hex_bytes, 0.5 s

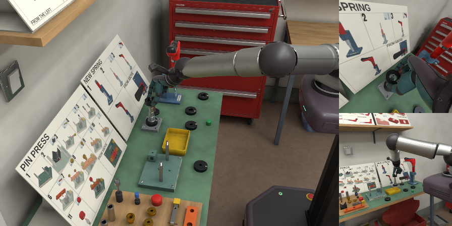R -73 763 1142, -39 92 -11, -28 0 96, 29, tips 16 16 124, 16 75 125, 6 45 63, -10 43 56, -22 42 50. Camera 895, 0 59 81, 100 0 0

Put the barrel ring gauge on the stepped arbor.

7187FEA03800800800DA9800800800800800800800800800800800800800800800
